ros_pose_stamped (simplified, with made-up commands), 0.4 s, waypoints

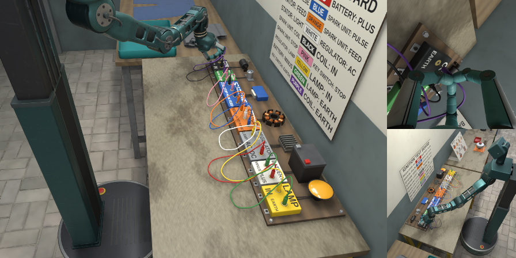R 577 437 82, 73 19 -66, 64 17 75, 1, tips 0 -5 133, 9 5 137, -9 5 137. Base. Camera 233 -894 755, 13 75 -65, 99 -14 3
pose: {position: {x: 0.5768, y: 0.4367, z: 0.0825}, orientation: {x: 0.555, y: 0.723, z: 0.324, w: 0.253}}
gripper: {position: 0.0010}
thumb: {thumb_x: 0.0000, thumb_y: -0.0055, thumb_z: 0.1329}
index: {index_x: 0.0091, index_y: 0.0052, index_z: 0.1372}
middle: {middle_x: -0.0090, middle_y: 0.0052, middle_z: 0.1372}
base: {forward: 0.0000, left: 0.0000, turn_left: 0.000}

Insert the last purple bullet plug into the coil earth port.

pose: {position: {x: 0.5768, y: 0.4367, z: 0.0745}, orientation: {x: 0.554, y: 0.720, z: 0.330, w: 0.257}}
gripper: {position: 0.0000}
thumb: {thumb_x: 0.0000, thumb_y: 0.0024, thumb_z: 0.1278}
index: {index_x: -0.0079, index_y: -0.0047, index_z: 0.1218}
middle: {middle_x: 0.0079, middle_y: -0.0047, middle_z: 0.1218}
